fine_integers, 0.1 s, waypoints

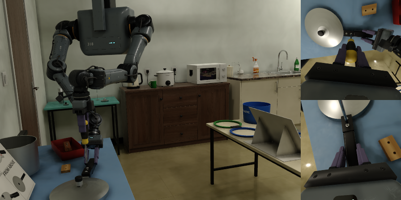R 526 75 35, 65 15 -74, 23 -97 0, 34. L 603 93 217, 0 0 -100, -99 -12 0, 29. Base. Camera 1608 592 513, -96 -20 -17, -20 98 -4
52617,7475,3489,-28443,-3285,-10918,3421,60274,9308,21652,23440,-20870,16,2854,0,0,0

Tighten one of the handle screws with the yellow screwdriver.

52528,7479,3463,-28442,-3317,-10895,0,60230,9292,21704,26194,-17369,32,0,3,-9,1
